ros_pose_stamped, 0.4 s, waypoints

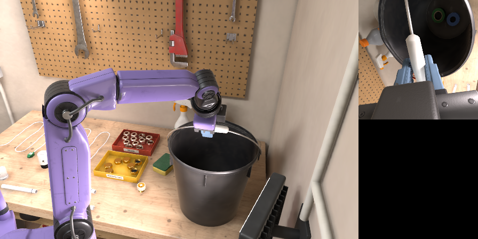R 515 -9 362, 38 39 -84, -59 -59 -55, 24. Camera 98 -539 796, 45 73 -52, 85 -52 0
pose: {position: {x: 0.5151, y: -0.0095, z: 0.3620}, orientation: {x: -0.886, y: 0.367, z: -0.108, w: 0.264}}
gripper: {position: 0.0238}

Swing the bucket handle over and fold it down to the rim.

pose: {position: {x: 0.5256, y: -0.0001, z: 0.3672}, orientation: {x: -0.898, y: 0.376, z: -0.089, w: 0.210}}
